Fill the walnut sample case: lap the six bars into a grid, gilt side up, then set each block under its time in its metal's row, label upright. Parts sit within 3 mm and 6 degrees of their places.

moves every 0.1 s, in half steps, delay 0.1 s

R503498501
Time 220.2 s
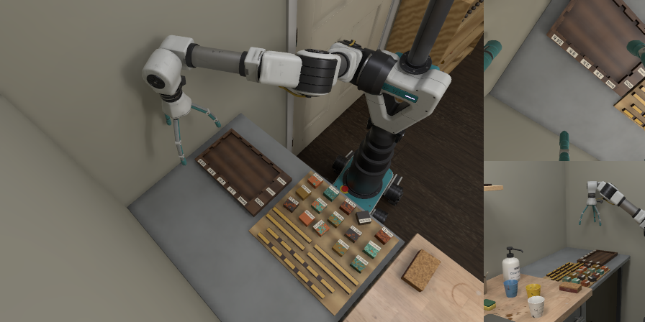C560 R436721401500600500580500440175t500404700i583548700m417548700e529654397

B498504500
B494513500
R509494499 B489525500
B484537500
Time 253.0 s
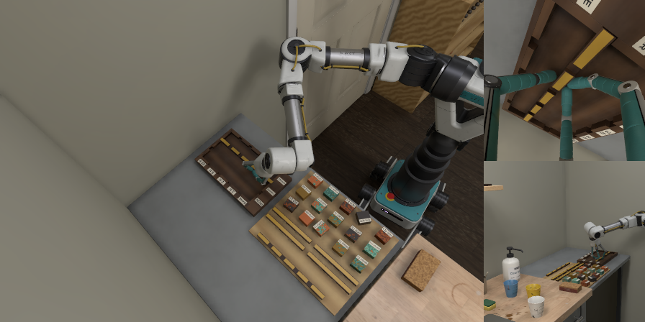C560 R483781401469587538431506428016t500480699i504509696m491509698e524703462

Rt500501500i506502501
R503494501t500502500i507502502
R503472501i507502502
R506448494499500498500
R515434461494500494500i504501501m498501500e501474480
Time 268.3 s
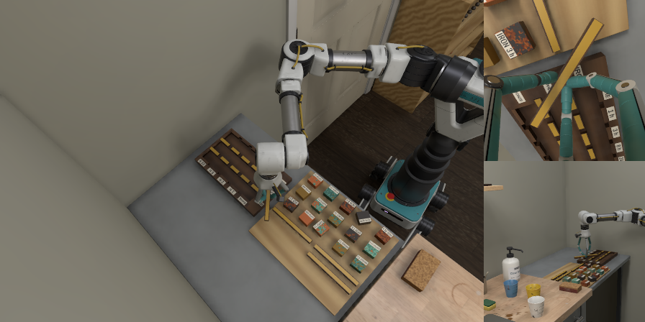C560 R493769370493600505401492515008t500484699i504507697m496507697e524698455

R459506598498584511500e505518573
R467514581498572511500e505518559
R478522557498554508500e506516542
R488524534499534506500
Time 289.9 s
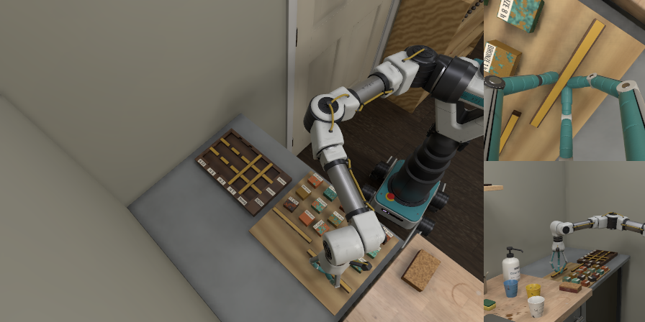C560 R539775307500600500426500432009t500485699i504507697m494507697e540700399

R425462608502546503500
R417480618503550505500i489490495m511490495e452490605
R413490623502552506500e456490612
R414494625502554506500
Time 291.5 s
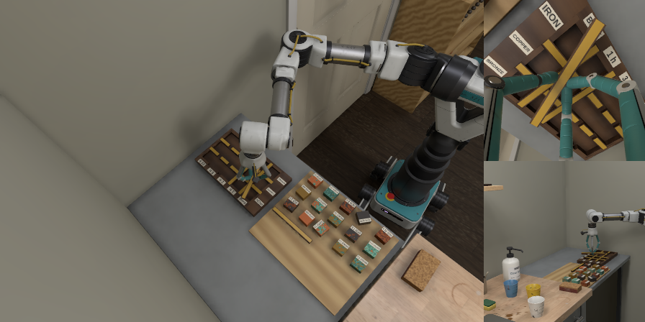C560 R480769389491599506411489544009t500485699i504507696m495507697e525699467

R420504616498548508500e509520558
R434512597500542507500e508518545
R451522572500532507500e505514530
R472524542500520504500
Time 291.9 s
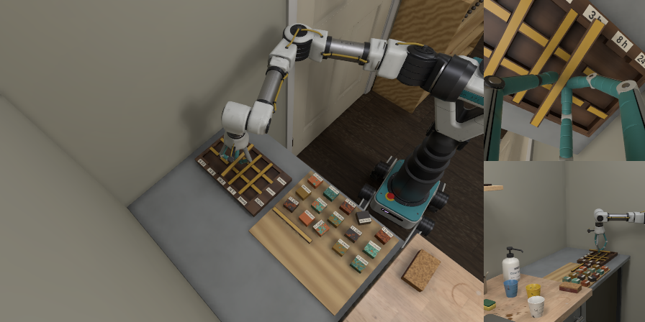C560 R466771408489599508427486567009t500485699i504507696m495507697e527703478

R487516520499510503500
hold
hold
hold
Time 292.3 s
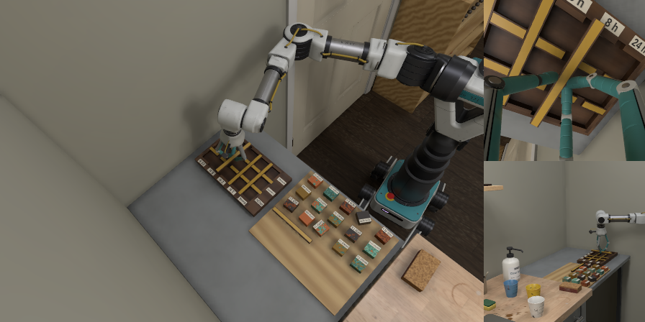C560 R463774412488599508432486571009t500485699i504507696m495507697e528704480

R504504500
R504512500500498500500i492487495m510488494
R504514499
R504512499499498498500
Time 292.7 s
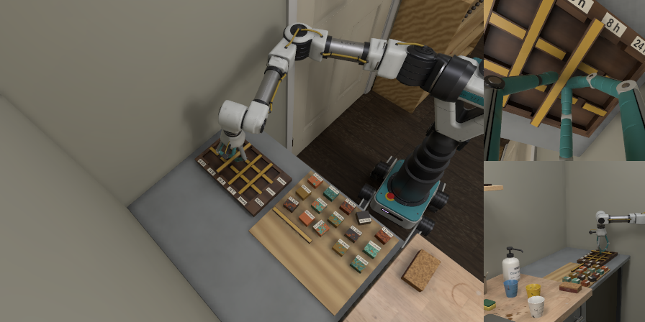C560 R463775412488599508431486571009t500485699i504507696m495507696e528704481

R506508501
R507504503
R507502503
R506502501
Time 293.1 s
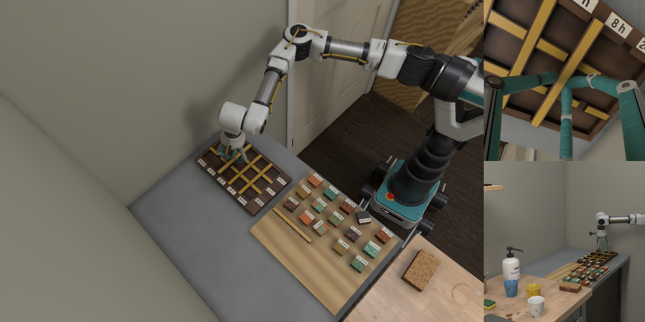C560 R464777412488599508431486571009t500484699i504507696m495507696e528705481

R504502500
R506502498i490490495m510490495
hold
R506498498
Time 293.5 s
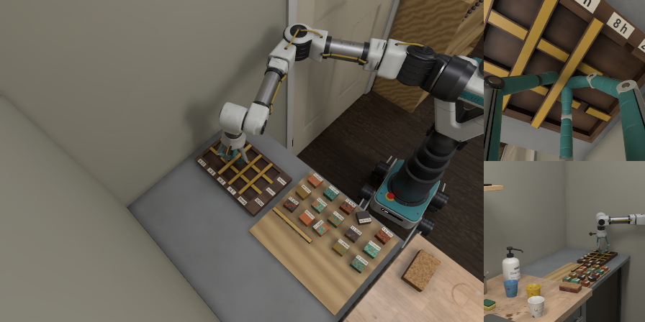C560 R464778412488599508431486571009t500485699i504507696m495507696e528705481

hold
hold
R501500502493500490500
R499502506488500482500
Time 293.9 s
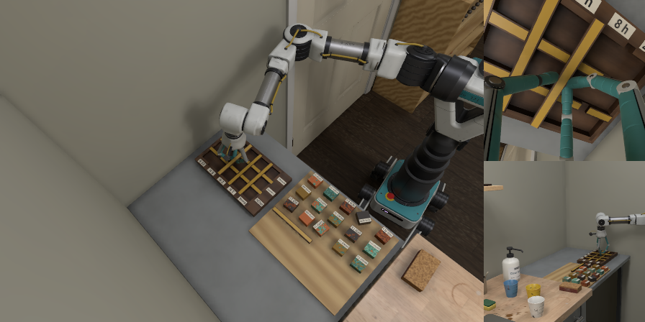C560 R464778412489599508431487571009t500485699i504508696m495508697e528705481

R495504503487500480500
R494502502489500486500
R496500500492500491500
R497498502494500494500
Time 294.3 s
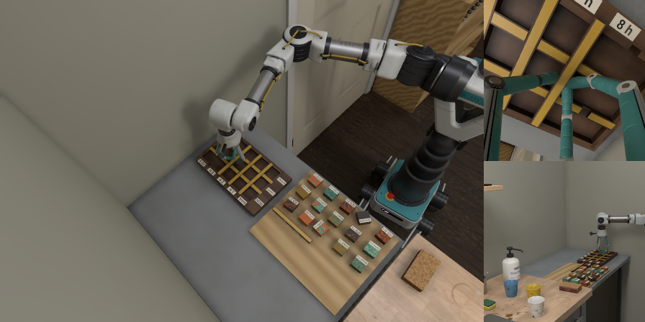C560 R463779412499600501430499571009t500485699i504508696m495508697e527705480

R500496504
R503498505499500498500
R505498504
R507498503
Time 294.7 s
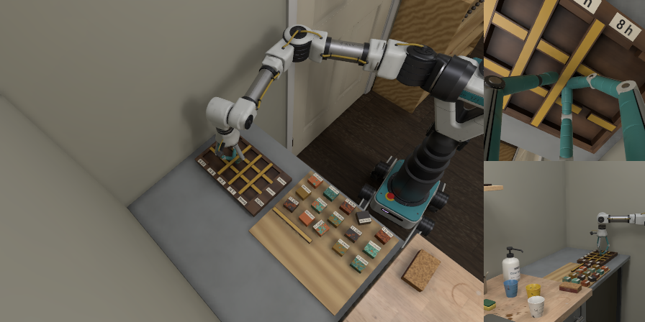C560 R463780412501600499430502571009t500485699i504508696m495507697e527705480

R506502501500500500500
R503504501
R500504500499500498500
hold
hold
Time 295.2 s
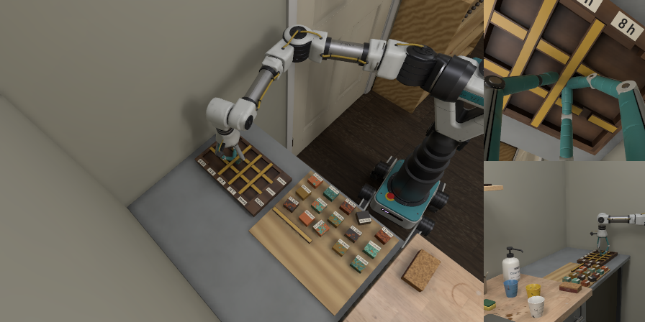C560 R464781412502600499430502571009t500485699i504508696m495508697e527706480

hold
Rt500513496i493492496m508492496
Rt500504499i498497499m503497499
Rt500499500i501500500m499500500
Rt500499500i501501500m499501500
Rt500499500i502501500m498501500
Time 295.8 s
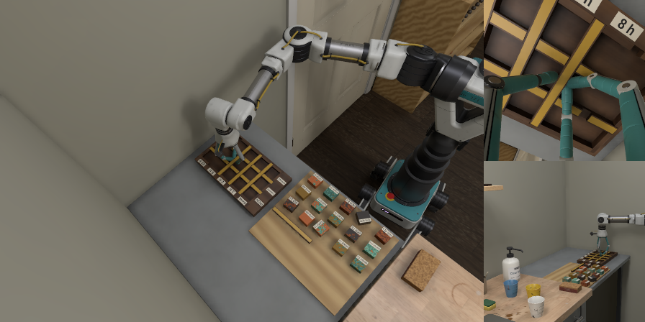C560 R463781412502600498430503571011t500483699i505508697m494508697e527706480

Rt500498500i502501500m498501500
Rt500497500i503501500m497501500
Ri502501500
Rt500498500
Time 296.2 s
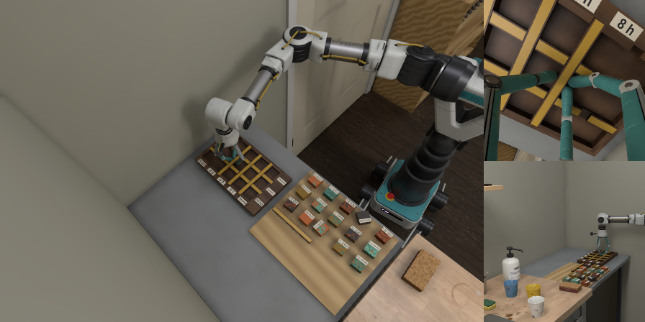C560 R463781412502600498430503571017t500481699i508510697m491510697e527706480

hold
R506494501t500499500
R506470501
R508446495500496500500
R531432463498472501500t500501500i504501501m497501501
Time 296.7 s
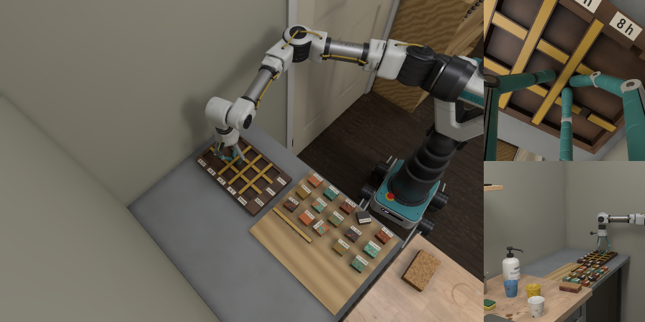C560 R463778412502600498430503571019t500479699i508510697m490510697e527705480

R559438426498446501500i507500502m494500502e492476469
R583456393499426503500i507500502m494500502e489478454
R596474380501418502500i505500501m496500501e492478443
R600490375501416502500i503500501e489484436
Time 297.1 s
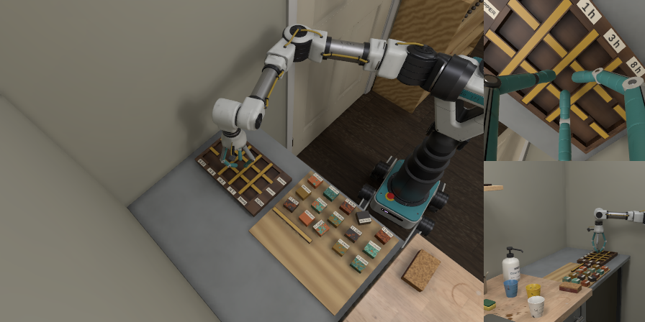C560 R473769399502600498411502546025t500480699i515510699m484510699e527702476

R601494373500416500500m498500500e489484428
R601496373498418501500e490486423
R601496373498418501500e493486416
R602498374498416501500e498486408
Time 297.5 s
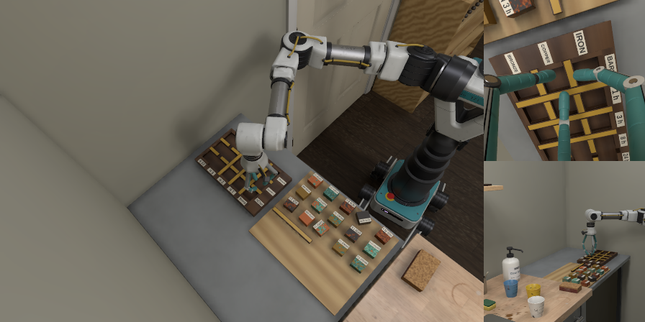C560 R489769378501600499400501499027t500480699i518510699m482510699e525699465

R600500375498416501500
R596504380498420501500
R590510389498426501500
R571518411499440503500
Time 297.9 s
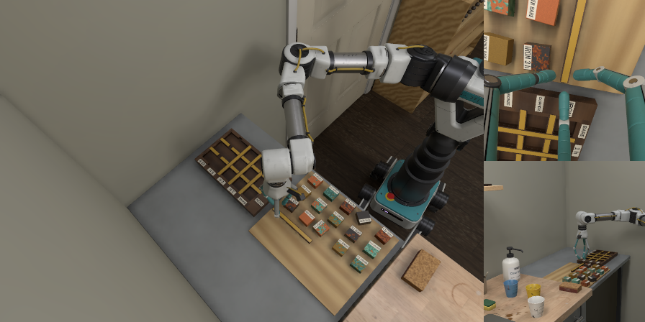C560 R505769356501600500412500452028t500480699i518510699m482510699e524696449

R552528437501454502500
R530522466500472500500
hold
hold
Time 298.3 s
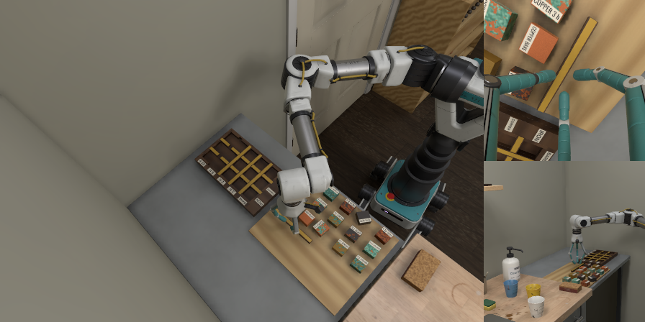C560 R513774346500600501427500431028t500480699i518510699m482510699e525698437

hold
hold
R503514501t500499500i501500500m499501500e500502500
R503530501
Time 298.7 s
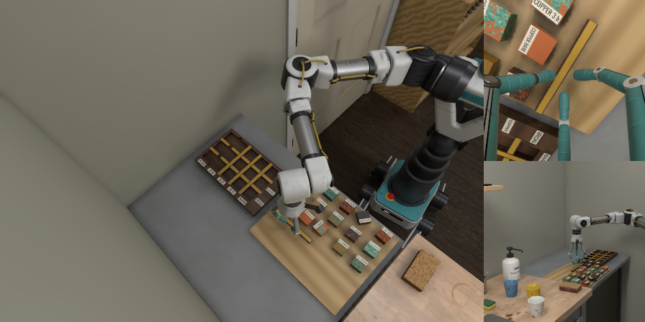C560 R513774346500600500428500431028t500480699i518510699m482510699e525698437

R503536501t500499500
R503532501498498501500
R503522501
R503514501
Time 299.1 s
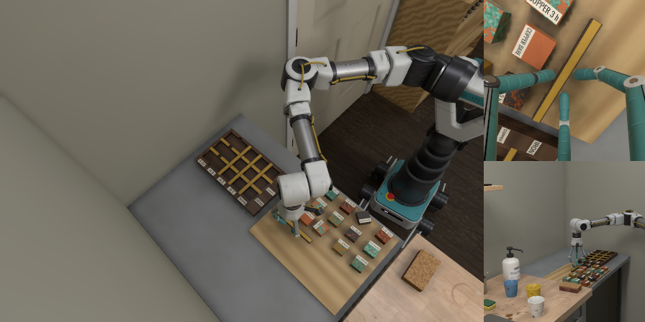C560 R513780346500600500428500430030t500479699i518510700m481511699e525700437

R504506500500500500500
hold
hold
hold
Rt500504500i496498500m504498500
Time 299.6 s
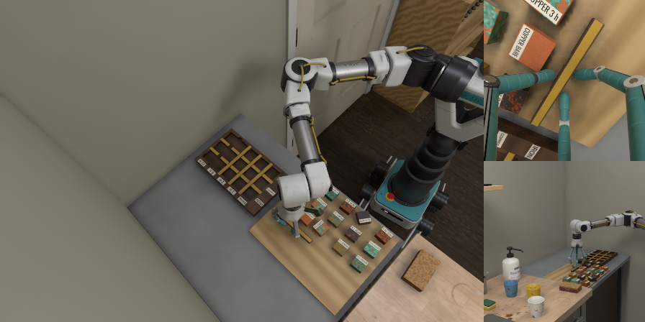C560 R513782346500600500428500430030t500479699i518510700m481511699e525701437

hold
Rt500504500i496498500
Rt500504500i496498500m504498500
Rt500501500i499499500m500499500
Rt500506498i492495497m507495498
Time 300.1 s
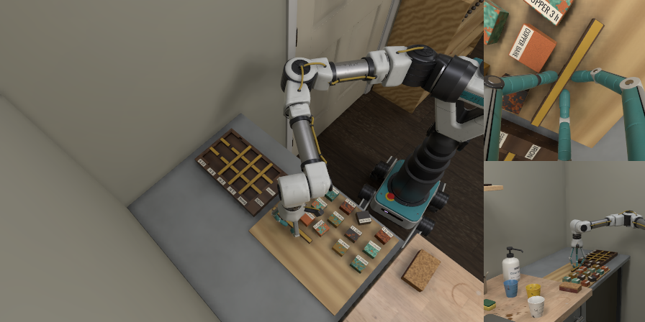C560 R513782346500600500428500430020t500483700i513509700m486509699e525701437

Rt500512495i485490493m514491494
Rt500516494i482488492m519488492
R503484501t500517494i489489495m512489494
R503458501t500519493i493488496m507489496
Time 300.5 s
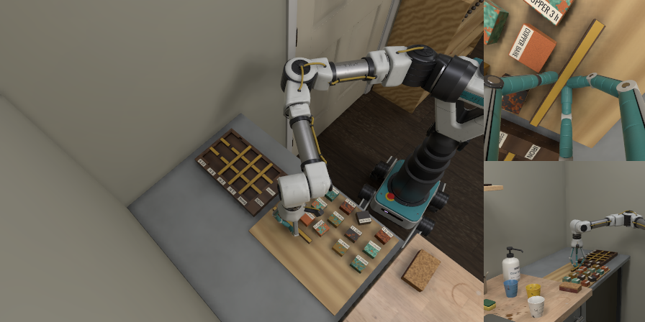C560 R513782346500600500428500430009t500484699i504507696m495507696e525701437

R489436519501512502500t500517494i494487496m506488496
R463428553502534503500i494486496m506487496
R435442587503556505500e495480570
R415462612502568506500i495486496m505487496e495490587
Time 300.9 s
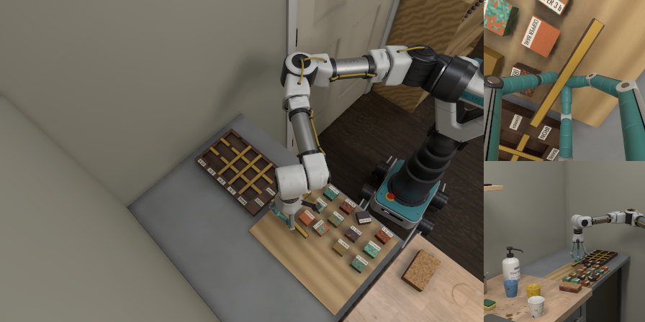C560 R510772350499600500421500438009t500484699i504506697m495506697e525698440

R406482623503572508500e495502591
R404492627503574508500i496485496m505487496e497514590
R404496627503574508500e503518586
R404496627501574509500t500518494i497485497m504486497e506516582
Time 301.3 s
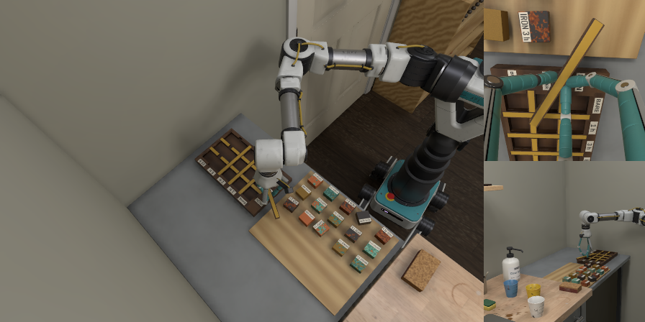C560 R493769371496600502403497476008t500483699i505506697m494506697e524697456

R402498628501574509500e508514576
R404498627499574510500i498485497m503486497
R404498627499574510500
R405498629499574513500i499485496m502486496
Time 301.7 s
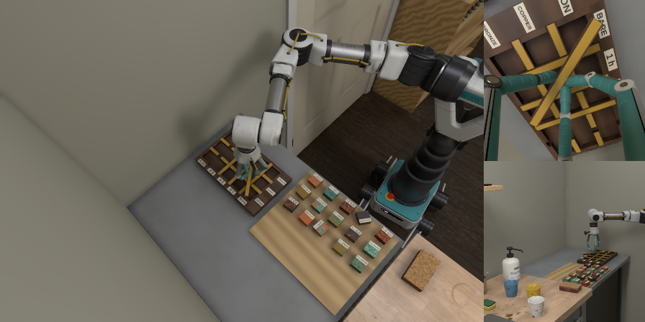C560 R476769393493600505402492520008t500483699i505505697m494505697e526700470

R407498625499572513500i487491493m512491493
R413502619498570511500
R426512598499560510500e505512526
R445524574498546508500t500517495i489488494e504508517
